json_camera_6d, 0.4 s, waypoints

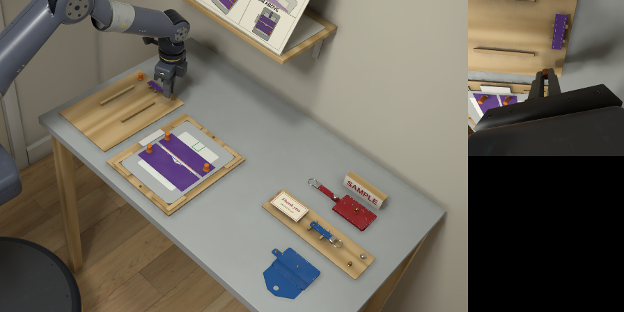R -187 -187 1741, -13 67 73, 35 -66 67, 11. Base. Camera 1212, 13 -68 -73
{"arm": {"position": [-0.187, -0.187, 1.741], "rotation": [-0.928, -0.340, 0.150, 0.349, -0.657, 0.669], "gripper": 0.011}, "base": [0.000, 0.000, 0.000]}

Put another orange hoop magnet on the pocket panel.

{"arm": {"position": [-0.145, -0.080, 1.628], "rotation": [-0.987, -0.160, -0.033, 0.094, -0.721, 0.687], "gripper": 0.000}, "base": [0.000, 0.000, 0.000]}
